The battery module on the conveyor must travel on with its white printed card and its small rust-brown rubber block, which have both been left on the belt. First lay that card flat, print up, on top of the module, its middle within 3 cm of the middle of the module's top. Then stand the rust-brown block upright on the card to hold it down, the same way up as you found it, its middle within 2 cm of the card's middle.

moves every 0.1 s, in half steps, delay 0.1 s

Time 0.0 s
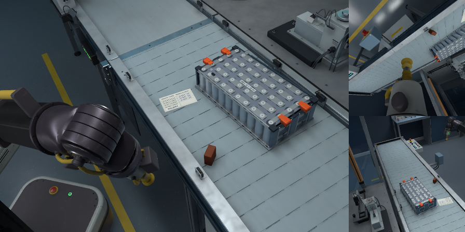C548 R474631329522596519485484598040e445596332

hold
R501504513498496496500
R501514532494490492500
R501524556489482485500
R503532575486474480500
R504536586486472478500
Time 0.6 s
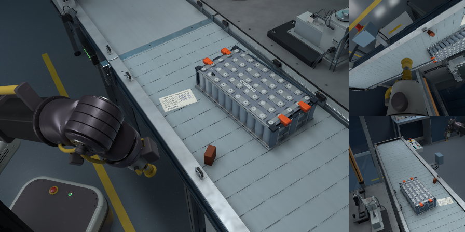C548 R474635336527595516475491596040e443598338

R503538589485472476500
R503538589483472477500
R503538589482472475500
R505538590484472474500
R505540588486472473500
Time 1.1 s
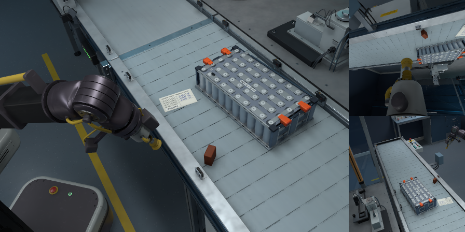C548 R475644359543590511452512587040e435610361

R505540588484472474500
R504540591484472474500
R503542595484474474500
R503546599487476475500
R504546601490478483500
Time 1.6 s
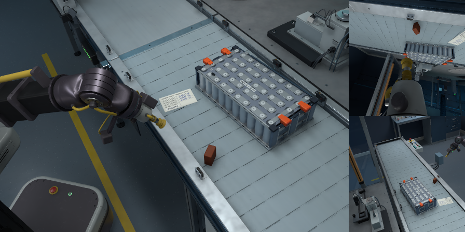C548 R477655382559580512439535571040e427624382

R504548606490482493500
R506550605490482502500
R506550605488478512500
R505548599487474519500
R503546595487472524500
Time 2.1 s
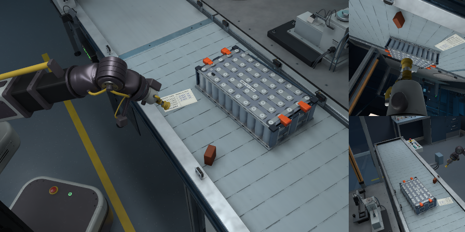C548 R478668409557581515427541554040e426635403

R504546591485470524500
R505546588485470524500
R505546588485470524500
R504546586485470524500
R504546586485470524500
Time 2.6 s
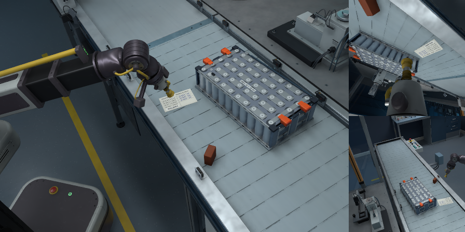C548 R479680432534593514409529528040e437640422

R504548586485472524500
R503552584484472523500
R503554584484470523500
R504560582484472523500
R504564577486476522500
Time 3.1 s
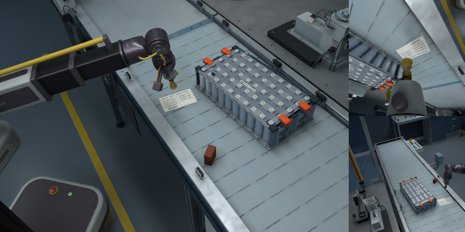C548 R480693453512599506401512500040e449648444

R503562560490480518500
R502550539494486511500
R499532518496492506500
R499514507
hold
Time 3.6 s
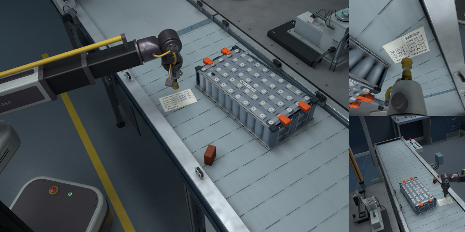C548 R480705465500600500401500486040e456659459

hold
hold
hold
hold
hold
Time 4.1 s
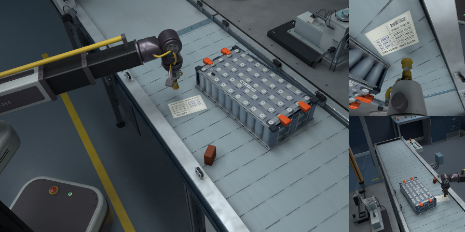C548 R480705465500600500401500486040e456659459

R501502497500498500500
R512506488500488500500
R523510479500474500500
R529514472500466500500
R529516472500462500500
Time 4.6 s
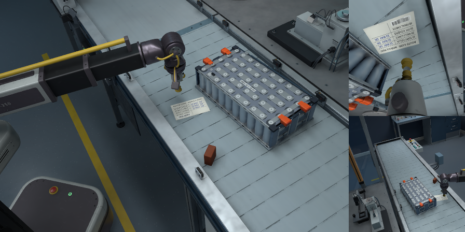C548 R484707462500600500403500475040e458660457

R529520472500462500500
R527526472500462500460
R524534476500462500500
R520540480500466500500
R513544485500478500500
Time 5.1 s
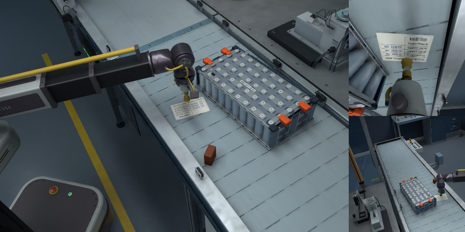C548 R490713455500600500417500445000e465665451

R507544492500490500500
R503536497
R502526499
R500514500
hold
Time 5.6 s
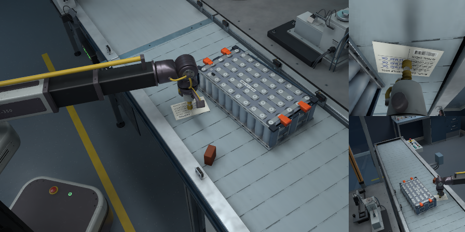C548 R492722453500600500421500439000e467673449

hold
hold
R498496501
R498484501
R497464499
R497450497
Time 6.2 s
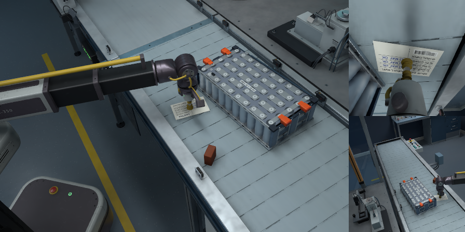C548 R492721453500600500421500439000e467672449

R497450497
R497460499
R500478500
hold
R500498500
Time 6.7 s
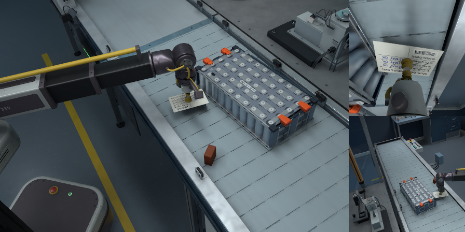C548 R491711453500600500421500439000e466664449

hold
hold
R500480500
R500456500
R504434500
R513422501
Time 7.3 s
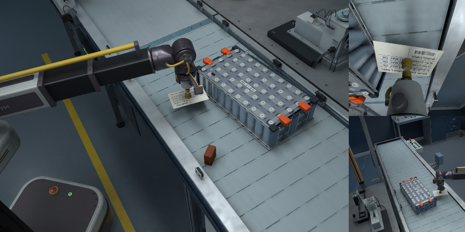C548 R491705453500600500421500439000e466660449

R543422503
R572432505
R599450506
R610464505
R614480505
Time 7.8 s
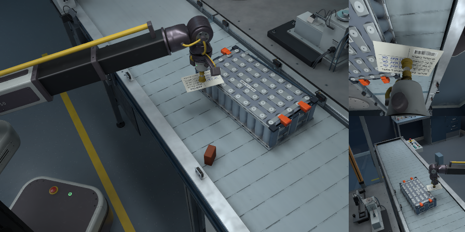C548 R507688454500600500421500439000e480644450

R614492505
R616502505
R612512504
R603528504
R588538504
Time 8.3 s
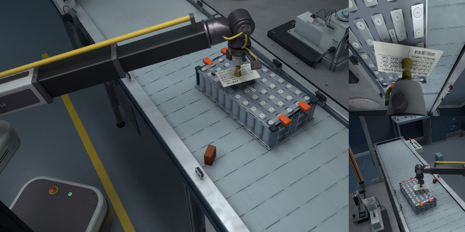C548 R536688455499600500421499439000e509642452

R556542503
R527540501
R506532499
R500522500
R498512501
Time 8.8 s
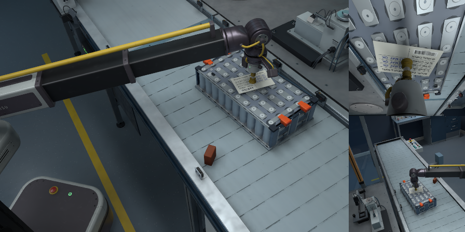C548 R546697456500600500421500439000e522651452

hold
hold
R500504500500500500530
hold
hold
hold
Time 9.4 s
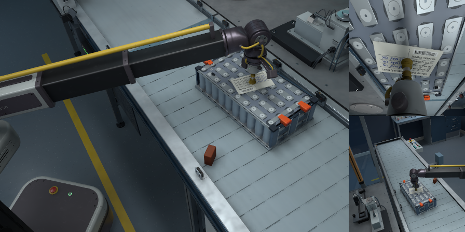C548 R546698456500600500421500439040e521652452

hold
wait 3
R498488501500500496500
R496472495501500488500
R485462482501500478500
R476462467501500469500
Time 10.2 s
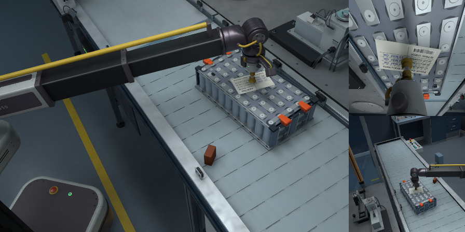C548 R545695455505600500421504439040e519650452

R470468459501500464500
R469476455501500462500
R470484452500500461500
R468488453500500461500
R468490453500500461500
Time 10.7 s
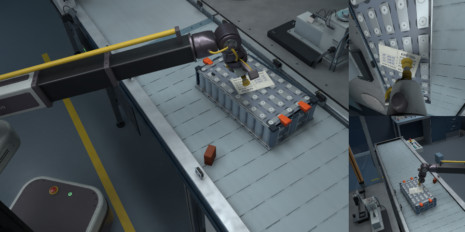C548 R538688444536593501426529439040e498646442

R468494453501500462500
R464496450501500462500
R463496447501500464500
R459496444500500476500
R459498437
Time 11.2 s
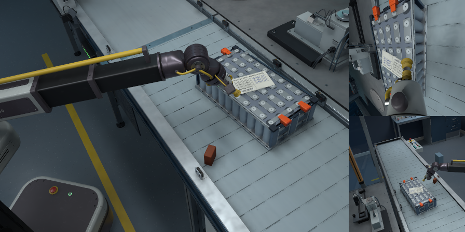C548 R529687432564577502439551439040e476652431

R459502437500500511500
R459504439501500526500
R462504445499500536500
R464506448498500538500
R464508450498500540500
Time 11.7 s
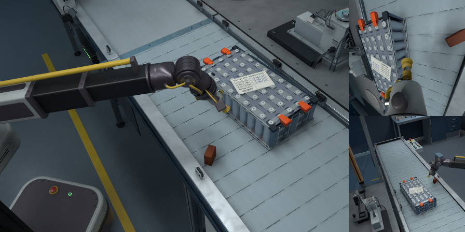C548 R519687416551586501432541439040e469650418

R466508449500500539500
R466510449499500538500
R467514451499500538500
R467520451498500538500
R468526453498500538500
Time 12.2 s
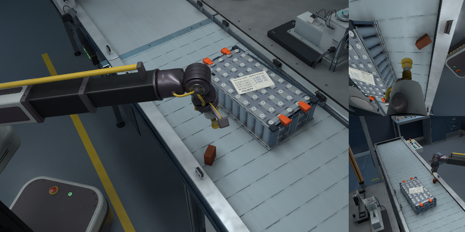C548 R510690404520598501423516439040e475646407

R475530463499502531500
R484530474500502520500
R492522488500500511500
hold
hold
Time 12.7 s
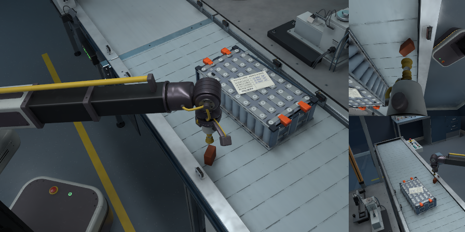C548 R506697397500600500421500439040e481651400

hold
R501520502
R501544502500500500460
R500558500
R498556501
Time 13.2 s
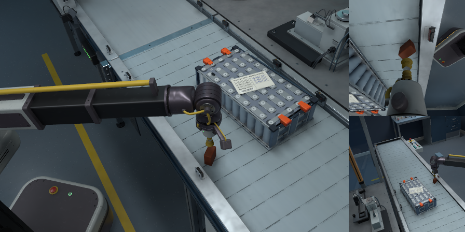C548 R506702397500600500421500439040e481655400

R498544501
R500528500
R500514500
R500506500
hold
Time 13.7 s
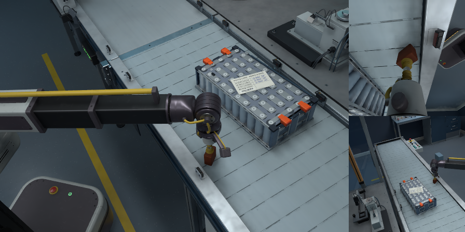C548 R505710397500600500421500439000e481663400

hold
R500494500
R500482500
R500462500
R500448500
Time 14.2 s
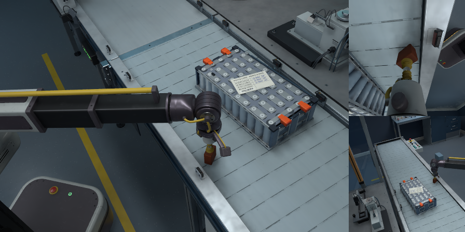C548 R505708397500600500421500439000e481662400

R500450500
R500460500
R500478500
hold
hold
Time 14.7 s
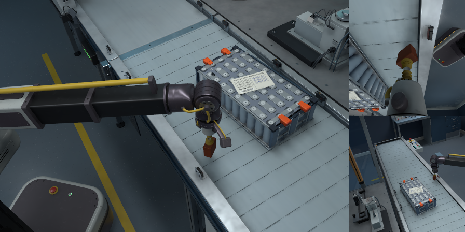C548 R505698397500600500421500439000e481653400

hold
R504482505
R510462513
R522448534
R535444552
R548446568
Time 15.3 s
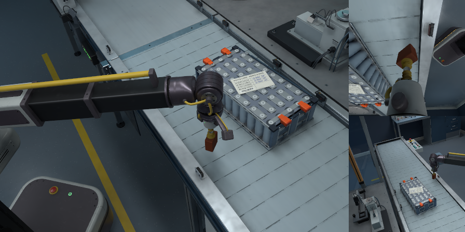C548 R508692400500600500421500439000e483647403

R555452578
R558462584
R558466586
R558472586
R559478587
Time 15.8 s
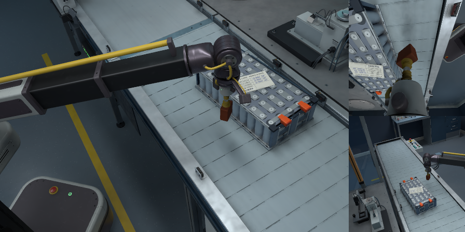C548 R521681420500600500421500439000e497637420

R560484589
R560488589
R562494588
R562502588
R552516577
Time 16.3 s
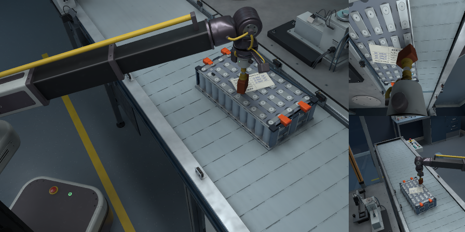C548 R537677442500600500421500439000e512633440

R541526563
R525532537
R512530517
R502526505
R500518500
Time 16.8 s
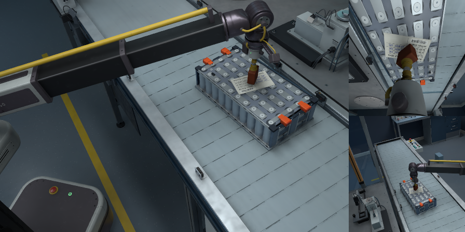C548 R546683455500600500421500439000e521638452

R500510500
hold
hold
hold
R499504498500500500530
hold
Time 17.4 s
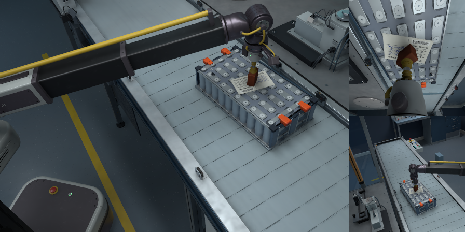C548 R546685456500600500421500439000e521641452

hold
hold
hold
hold
R500494500
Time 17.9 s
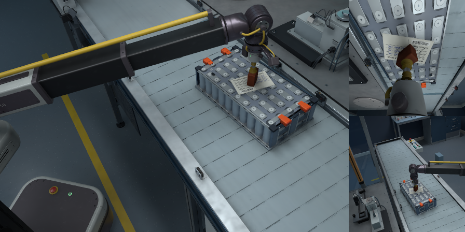C548 R546686456500600500421500439040e521641452

R500482500
R500464500501500493500
R496444500503500481500
R488434499504500470500
R479434496504500465500
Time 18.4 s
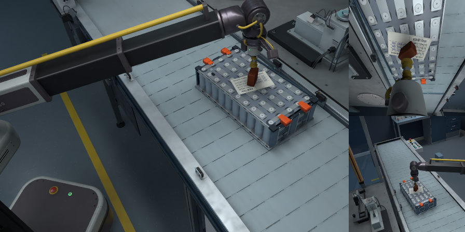C548 R545677456508600501421507439040e518635452

R470440496504500461500
R461444496506500460500
R454448495506500460500
R450454492505500458500
R450456492505500458500
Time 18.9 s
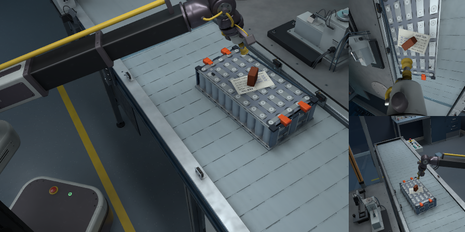C548 R536663454541591506429536440040e495625449

R448456493506500460500
R453460493505500463500
R458464495505500467500
R471476498503500477500
R487490499
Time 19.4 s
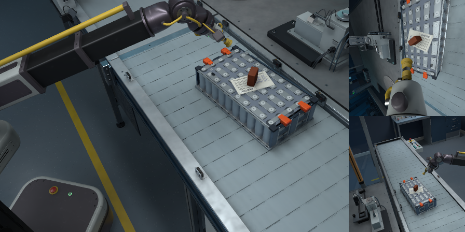C548 R524653453568573509444559442040e470624445

R497498499501500497500
hold
hold
hold
hold
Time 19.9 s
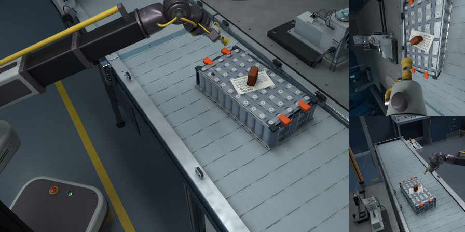C548 R523652453570571510446561442040e466624445

hold
hold
hold
hold
hold
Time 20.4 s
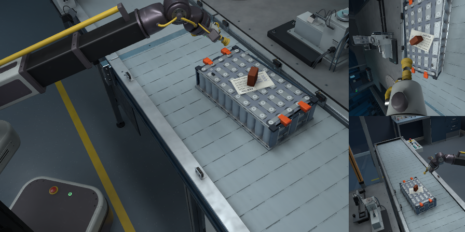C548 R524652453570571510446561442040e466624445

done
